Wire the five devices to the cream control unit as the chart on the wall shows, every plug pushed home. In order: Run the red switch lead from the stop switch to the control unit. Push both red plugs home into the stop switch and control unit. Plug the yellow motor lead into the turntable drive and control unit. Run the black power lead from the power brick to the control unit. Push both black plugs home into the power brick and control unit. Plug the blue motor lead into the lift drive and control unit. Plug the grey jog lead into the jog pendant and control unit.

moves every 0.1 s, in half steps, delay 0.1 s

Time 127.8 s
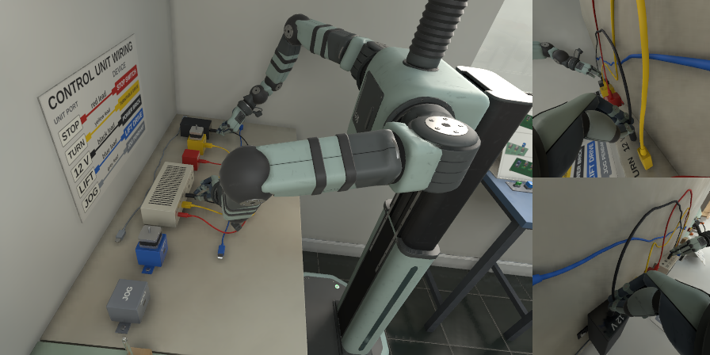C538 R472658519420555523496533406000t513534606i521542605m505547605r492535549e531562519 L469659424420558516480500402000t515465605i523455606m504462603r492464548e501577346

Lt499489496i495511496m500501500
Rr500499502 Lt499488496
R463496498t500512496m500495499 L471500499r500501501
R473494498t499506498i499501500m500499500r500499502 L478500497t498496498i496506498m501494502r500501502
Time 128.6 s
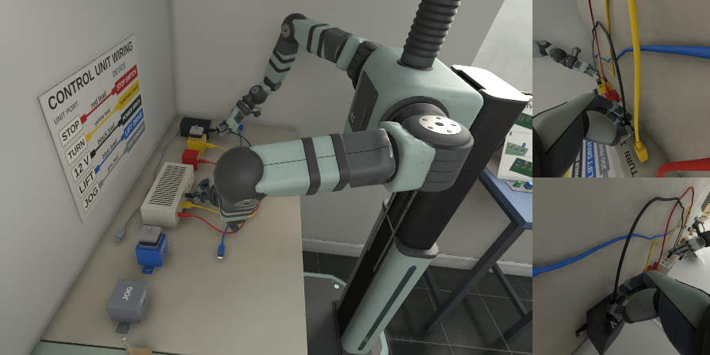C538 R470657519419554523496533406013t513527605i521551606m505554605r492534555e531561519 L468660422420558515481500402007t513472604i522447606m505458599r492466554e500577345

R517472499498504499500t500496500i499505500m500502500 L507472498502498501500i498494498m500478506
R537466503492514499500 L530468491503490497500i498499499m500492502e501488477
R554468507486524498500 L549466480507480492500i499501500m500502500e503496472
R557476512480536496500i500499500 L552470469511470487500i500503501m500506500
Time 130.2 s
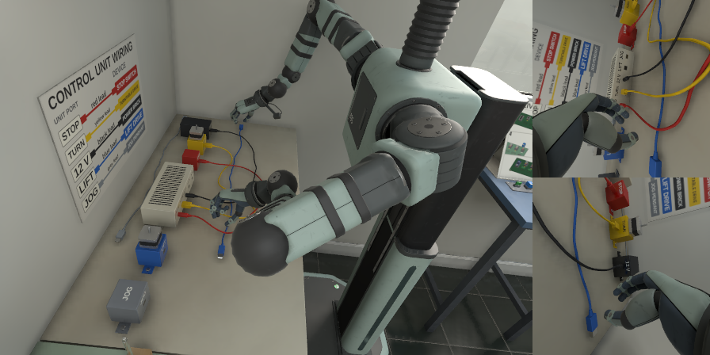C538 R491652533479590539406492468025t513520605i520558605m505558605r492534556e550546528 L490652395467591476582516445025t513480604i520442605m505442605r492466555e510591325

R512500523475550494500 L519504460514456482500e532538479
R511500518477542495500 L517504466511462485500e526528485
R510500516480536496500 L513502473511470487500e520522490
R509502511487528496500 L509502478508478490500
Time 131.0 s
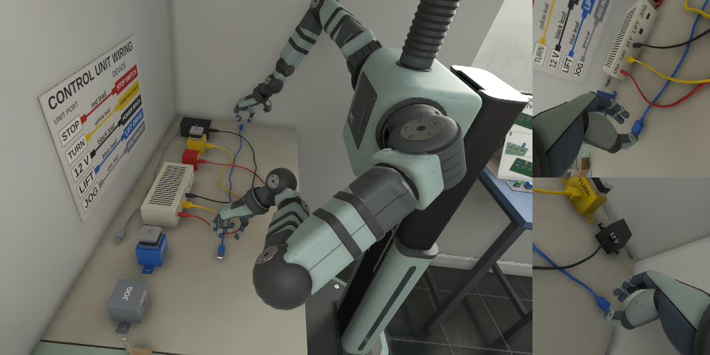C538 R494653539499598520401496515025t513520605i520558605m505558605r492534556e552544528 L495654385493598481599504485025t513480604i520442605m505442605r492466555e519601319

hold
R503500499 L501502498
R496512499 L493514496
R489528501 L483528493
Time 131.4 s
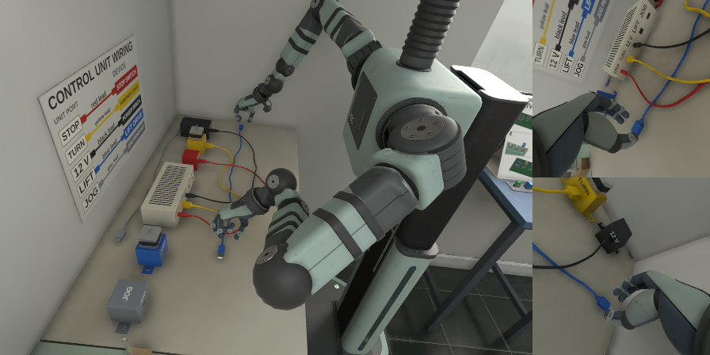C538 R494653539499598520401496515025t513520605i520558605m505558605r492534556e552544528 L495654385493598481599504484025t513480604i520442605m505442605r492466555e519600319

R486536504 L481538494500502500500
R489536503 L483542494499502502500
R496528501 L492534493
R501518498 L499522496
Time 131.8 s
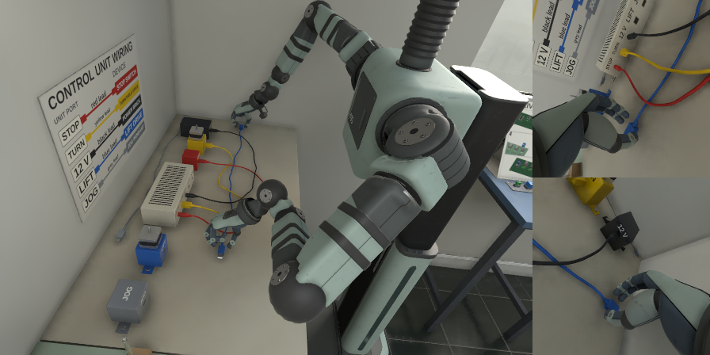C538 R491661540499598520401496515025t513520605i520558605m505558605r492534556e549552529 L491663384493598481599504483025t513480604i520442605m505442605r492466555e526610319

R501508496 L501510496e523516495
R501504498 L503506499i500501500e517512493
Rt501501500 Lt501493499i500504499m500503499r500500499
Lt501486497i499507498m500507498r500500497
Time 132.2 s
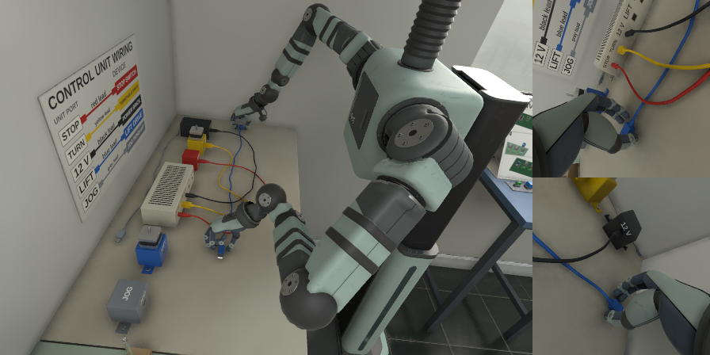C538 R491663540499598520401496516024t512520605i520557605m505558605r492534556e548554529 L491664384492598481598505483025t512480604i520443605m505442605r492466555e530613319

Lt502482495i499509497m500508497
Lt502488497i499505499m500505499
Lt500501500i500502500m500501500r500500498
Lt499508502i501498501m500497501r500500498
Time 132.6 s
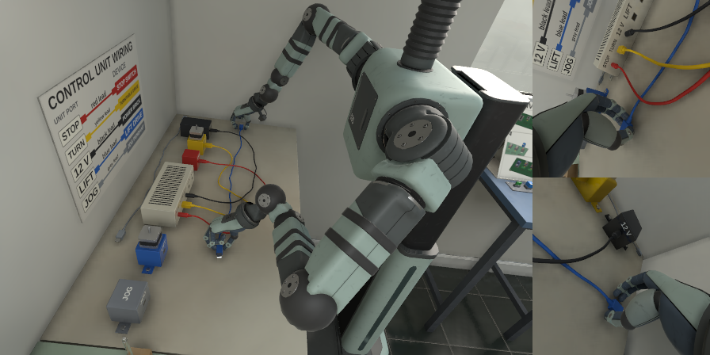C538 R491663540499598520401496516025t512520605i519557605m505558605r492534556e548554528 L490664384492598482598505483011t513471602i519447604m505446604r492466552e530613319

Rt501505499i501497500m500497500 Lt499504501i500500501m500500501r500499498
R503504497t501507500i500496500m500495500 L504502499t500496499i500503500m500502499
R502504494 L504502501t501488497i499507499m500507498r500499499
Ri500496500m500495500 Lt502486496i499508498m500508497r500499498
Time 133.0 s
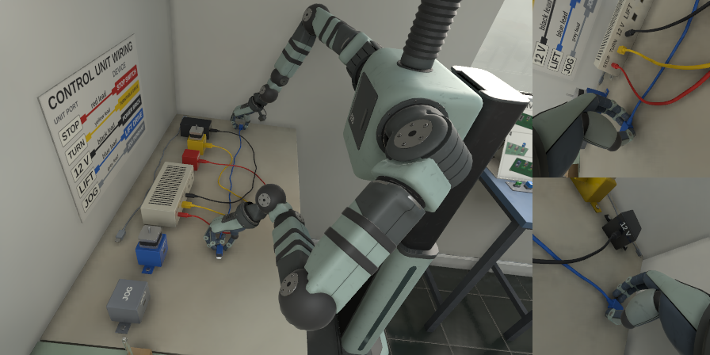C538 R490663540499598520401495516018t512524605i520555605m505554605r492534556e548554528 L490664384492598481598505484012t513472603i519448604m505446604r492465550e530613319

Rt501506500i500496500m500495500
Rt501506500i500496500m500495500 Lt501488496i499508498m499508498r500499498
Rt501501500i500495500m500501500
R504504499i500495500m500501499 Lt501487496r500499499
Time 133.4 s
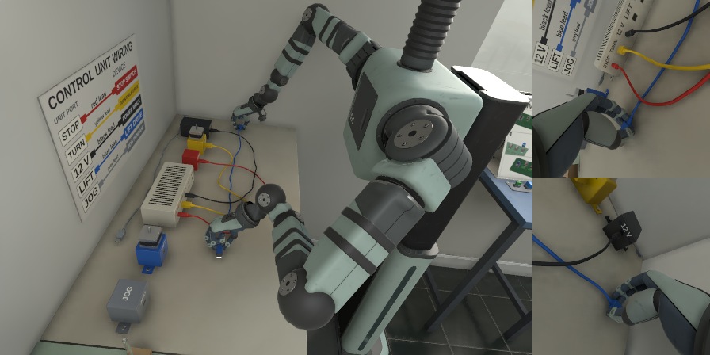C538 R490663539499598520401496516013t511525605i520551605m505552606r492534556e548554528 L490664384492598482599505484009t513471603i519449605m505448604r492464548e529613319

Rt502501499 Lt501486495i499508497m500508497
Rt502512497i500498499m500494498r500500499
Rt502520494i499496497m500491497r500500497
Rt503524492i499493497m499490497
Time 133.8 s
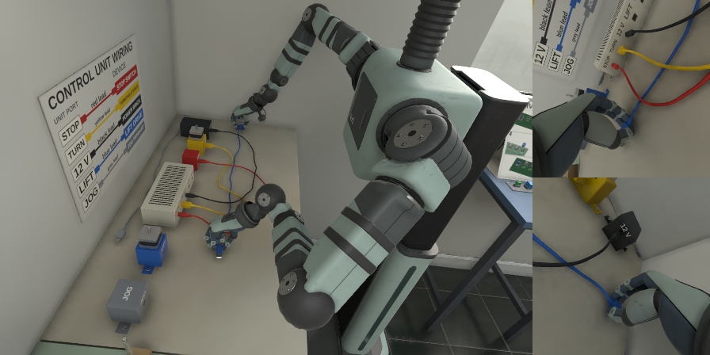C538 R490663539498598520401495516010t512527605i520549605m505551605r492534555e548554528 L490664384492598481599505484009t513471603i519450605m505448605r492463547e529613319

Rt502520493i499492497m499489496 Le516504488
Rm499488495r500500498 Le523504482
Rt502519492m500489495r500500498 Le522506484
Rr500500498
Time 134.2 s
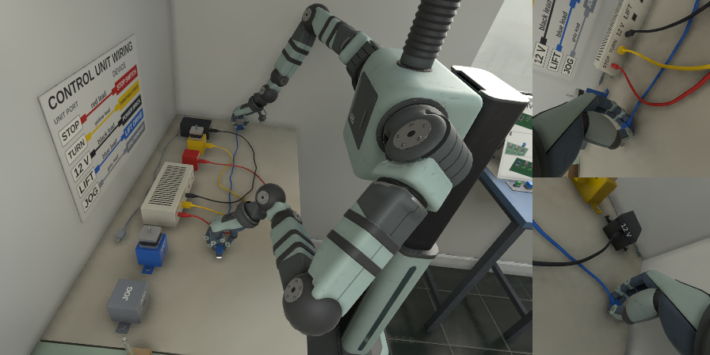C538 R490663539499598520401495516008t512529605i520549605m505551606r492534552e548554528 L490664384492598481599505484009t513471603i519450604m505448605r492463547e532613316

Le518506491
Rr500500498
Le519508494
hold
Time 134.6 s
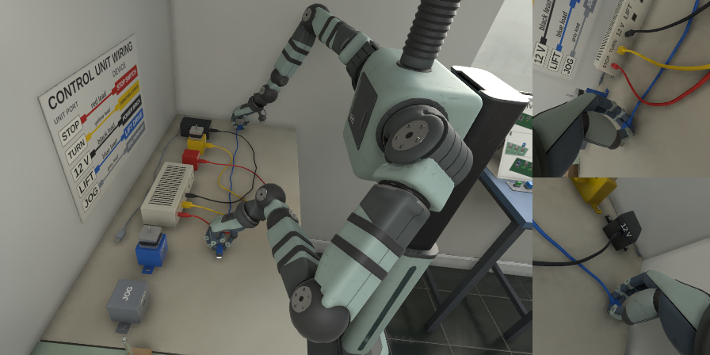C538 R490663539498598520401495516008t513529604i520549605m505551605r492534550e548554528 L490664384492598481598505483009t513471603i519450604m505448605r492463547e534614315

Rr500501498
Le513514504
hold
Le511514512
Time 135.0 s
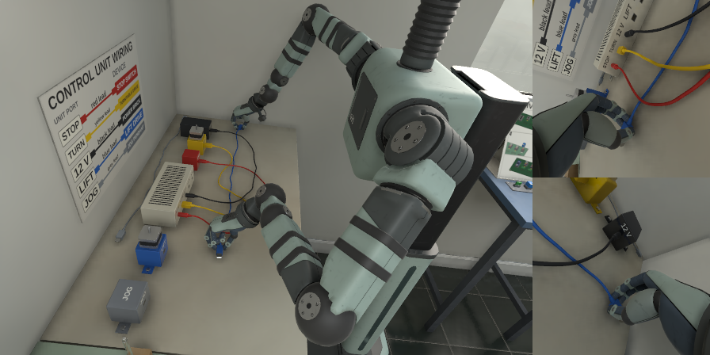C538 R490663539498598520401495516008t513529604i520549605m505551605r492535548e548554528 L490664384492598481598505484009t513471603i519450604m505448605r492463547e537615314

Rr500501499
L504502499e506514514
Le504516520
Le501516521
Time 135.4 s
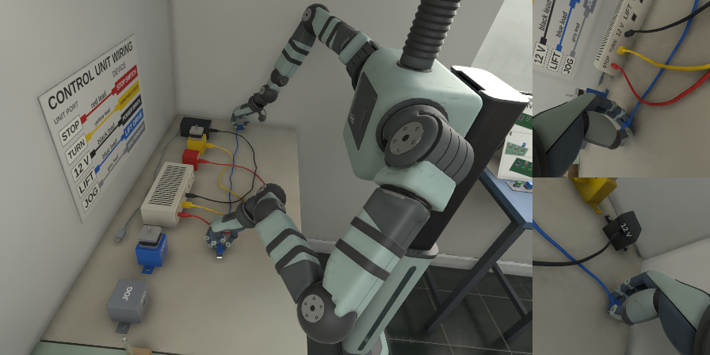C538 R490663539498598520401495516008t513529604i520549605m505551605r492536547e548554528 L490664384492598481599505484009t513471603i519450604m505448605r492463547e538618316

Le499514523
Le496514524
Le495512528
Le495514530
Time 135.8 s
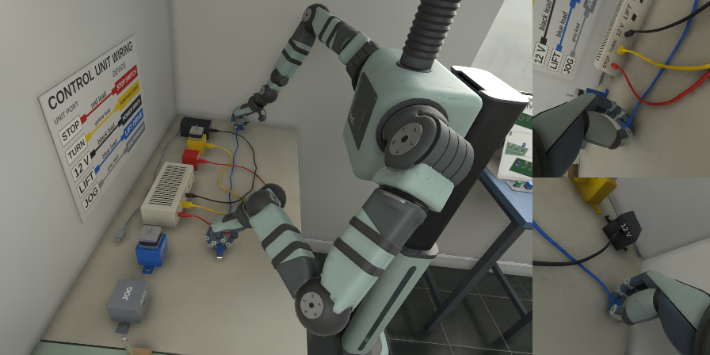C538 R490663539498598520401495516008t513529604i520549605m505551605r492536547e548554528 L490664384492598481599505484009t513471603i519450604m505448605r492463547e538621321

R505490497501494498500 L503492503501504498500
R502470492500486500500 L503476505501512498500e531534535
R497448476499476502500t502517494i498494498m499491496e519462500 L497460501500520500500t501488496i500507498m500507497e535534534
R494440454500466500500t501514495i499495498m499492497e514454494 L489454494499526502500t501490497i500506499m500506498r500500499e518514514
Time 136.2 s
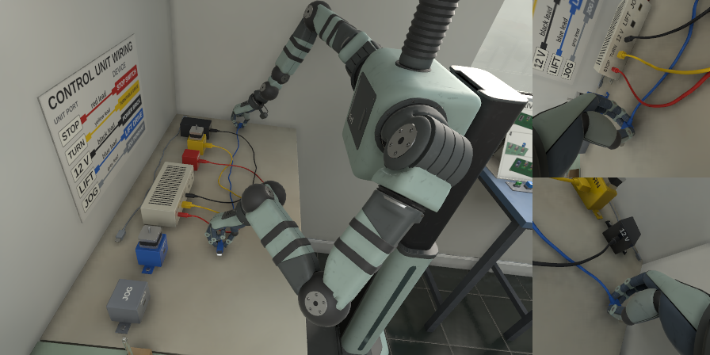C538 R490659538497598520400496509008t513529604i520549605m506551605r492536547e549552529 L490661385492598482597504478009t513471603i519450604m505448605r492463547e541626327

R492452428500458500500 L487460489499532502500t501491497i500505499e484478472
R492476409500458500500 L490474491499538502500e454424414
R490492396500458500500 L491488489500542500500t501489496i499505498e459398388
R489496385500456500500 L492494485501546498500t501487496i499506498m499507497e480402401
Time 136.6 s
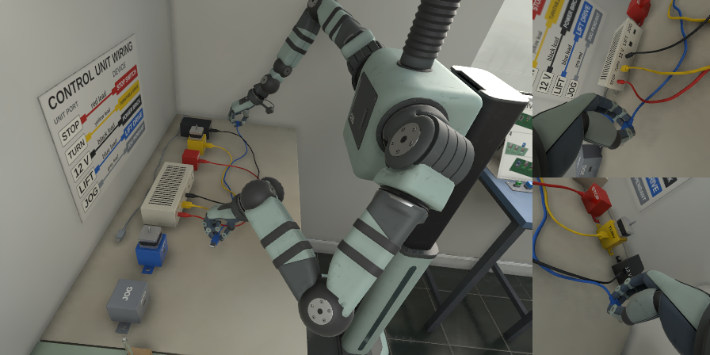C538 R488651522492598519402496479009t513529604i520549605m505552606r492536547e550544527 L488654384486598484589505454009t513471604i520450605m505448605r492463546e539621321

R491498379499452502500 L492492485502550501500t501485495i499507498m499508497e494418427
R491498379499452502500 L490492484502552501500t501484494i499508497m499509496e503438444
R490498381500454500500 L489496482502552501500
R489498379498452499500 L487498481502552501500t501488496i499506498m500507497
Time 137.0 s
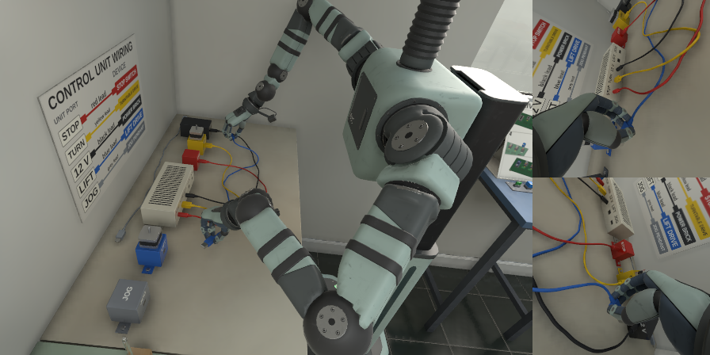C538 R485651497485598515416496446009t513529604i520549605m505552606r492536547e541543522 L485653381482598490566504425009t513471604i520451605m505448605r492463546e537604304

R489500379498452499500 L488500479500550500500t501489497m500506498
R489500379499452502500 L487500481500552500500
R488500381499454502500 L489500482500552500500e487488500
R488498381498452499500 L490500484500552500500
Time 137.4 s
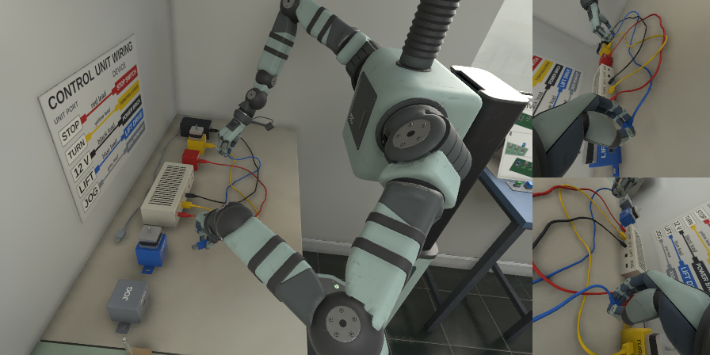C538 R482652470481598509440496420009t513529604i520549605m505552606r492536547e528544512 L482653377479598497533504406009t513472604i520451605m505448605r492463546e537597299

R488498382498452499500 L490500486500550500500
R488500387500456500500 L491500489500544500500
R489500398499458502500 L490502491501538498500e467482517
R487502416499462502500 L487504489500532500500e467484519
